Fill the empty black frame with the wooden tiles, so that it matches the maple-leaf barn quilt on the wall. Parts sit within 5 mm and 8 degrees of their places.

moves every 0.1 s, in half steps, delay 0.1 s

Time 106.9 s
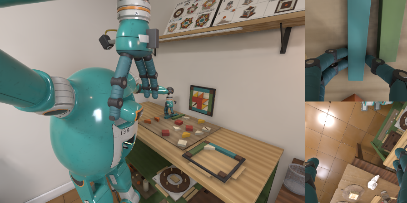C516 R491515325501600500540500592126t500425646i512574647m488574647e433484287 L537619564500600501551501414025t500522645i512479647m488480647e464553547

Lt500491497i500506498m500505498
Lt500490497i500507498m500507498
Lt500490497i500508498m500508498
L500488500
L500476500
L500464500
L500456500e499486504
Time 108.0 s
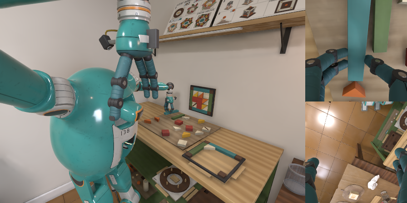C516 R491515325501600500540500592126t500425646i512574647m488574647e433485287 L537608564500600501551501414025t500522645i512480647m488480647e463549549

hold
L506496479500506500500
L513492454498512501500
L522488422499522503500
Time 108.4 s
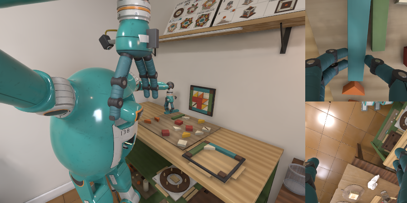C516 R491515325501600500540500592126t500425646i512574647m488574647e433485287 L538608560500600501548501412025t500522645i512480647m488480647e464548549

L528486395499530503500
L532488381496534501500
L533492375494536502500e549504495
L531494371496536501500e558506492
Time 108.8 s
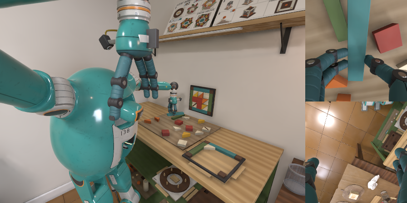C516 R491515325501600500540500592126t500425646i512574647m488574647e434485287 L543605540499600500530501405025t500522645i512480647m488480647e469547549

L531496369496536501500
L530498367494536502500
L531498369494536502500
L529502370494536502500e591508468
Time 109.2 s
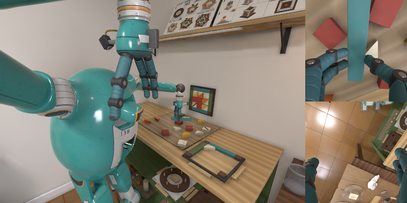C516 R491515325501600500540500592126t500425646i512574647m488574647e434485287 L550605512497600499503499400025t500522645i512480647m488480647e484547546

L526502368494536502500e591524457
L526502368494536500500e590536445
L524506367494538500500e588548433
L524502367494538500500e585550422
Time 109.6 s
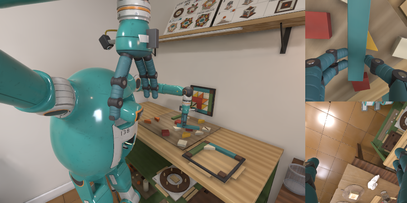C516 R491515325500600500540500592126t500425646i512574647m488574647e433485287 L556606480495600497473495404025t500522645i512480647m488480647e510554533

L521504366494536500500
L522504368494536500500e581524410
L520510368494536500500e576516406
L520512368493536498500
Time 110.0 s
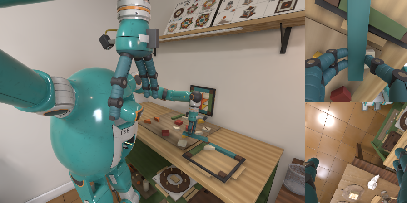C516 R491515325500600500540500592126t500425646i512574647m488574647e434485287 L561607450492600495447491416025t500522645i512480647m488480647e528561512

L517512371493536498500
L514514389495530497500
L511514413496524499500
L507510441496516499500
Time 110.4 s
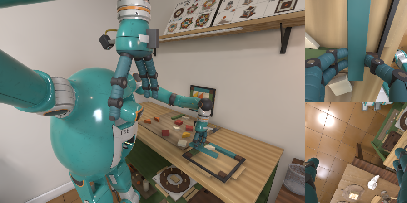C516 R491515325501600500540500592126t500425646i512574647m488574647e434485287 L564611424491599493428489431025t500522645i512480647m488480647e537565492

L503508463497510499500
L501504483497506499500
hold
hold
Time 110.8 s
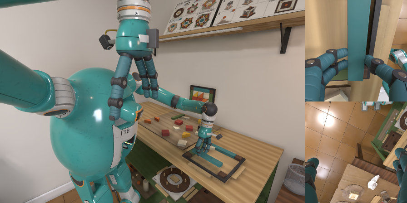C516 R491515325501600500540500592126t500425646i512574647m488574647e434485287 L565612417491599492423488437025t500522645i512480647m488480647e538565487

hold
L491508492496500495500
L483516484493500492500
L483522486494502494500
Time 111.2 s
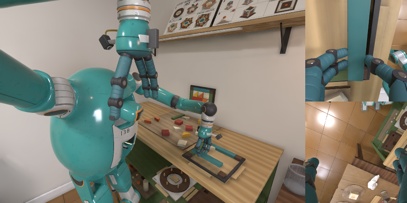C516 R492515325501600500540500592126t500425646i512574647m488574647e434485287 L564613416493599490423489437025t500522645i512480647m488480647e537567488

L491522492
L494516500500500500500
L497508503
L499504503505500503500
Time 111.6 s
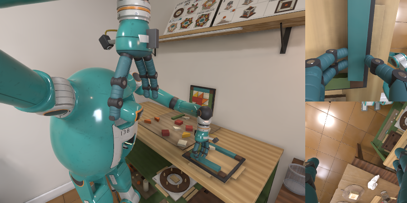C516 R491515325501600500540500592126t500425646i512574647m488574647e434485287 L562617415495599489422489438025t500522645i512480647m488480647e536569489

L500506500508500504500
L499508496506500505500
L498512494506500505500
L501510496
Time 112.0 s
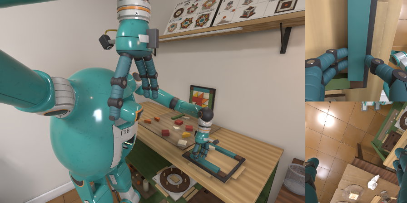C516 R491515325501600500540500592126t500425646i512574647m488574647e433485287 L562619415493599492423489438025t500522645i512480647m488480647e536569487

L501506497t500493498i500506498m500506498
L500502500t500498499i500502499m500502499
Lt500501500i500499500m500499500
Lt500502500i500498500m500498500
